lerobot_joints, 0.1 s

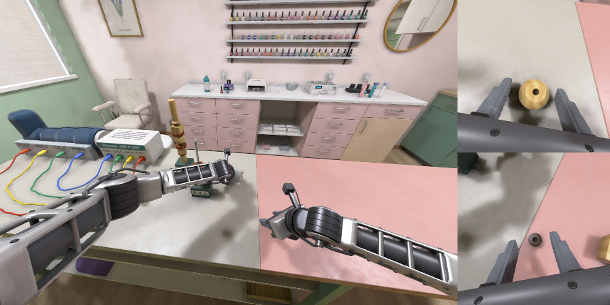R joints 43 48 -74 120 -150 58 41, 427 -94 50, 51 35 -79, 57 -82 0, 47. L joints 63 14 -87 61 -146 44 54, 643 46 21, 65 -16 -74, -24 -97 0, 63. Torso joints 435. Base. Head 6 36. Camera 127 10 525, 81 9 -58, 11 -99 0
{"right_j1.pos": 43.1, "right_j2.pos": 47.6, "right_j3.pos": -73.6, "right_j4.pos": 120.1, "right_j5.pos": -150.2, "right_j6.pos": 57.5, "right_j7.pos": 41.4, "right_grip.pos": 42, "left_j1.pos": 63.4, "left_j2.pos": 14.3, "left_j3.pos": -86.8, "left_j4.pos": 61.4, "left_j5.pos": -145.8, "left_j6.pos": 44.0, "left_j7.pos": 54.1, "left_grip.pos": 57, "t1.pos": 435.1, "forward.pos": 0.0, "left.pos": 0.0, "turn_left.pos": 0.0, "pan.pos": 6.5, "tilt.pos": 35.6}

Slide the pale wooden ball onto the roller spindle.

{"right_j1.pos": 43.1, "right_j2.pos": 47.6, "right_j3.pos": -73.6, "right_j4.pos": 120.1, "right_j5.pos": -150.2, "right_j6.pos": 57.5, "right_j7.pos": 41.3, "right_grip.pos": 42, "left_j1.pos": 63.5, "left_j2.pos": 14.1, "left_j3.pos": -86.8, "left_j4.pos": 61.1, "left_j5.pos": -144.8, "left_j6.pos": 44.1, "left_j7.pos": 53.4, "left_grip.pos": 21, "t1.pos": 435.1, "forward.pos": 0.0, "left.pos": 0.0, "turn_left.pos": 0.0, "pan.pos": 6.5, "tilt.pos": 35.6}
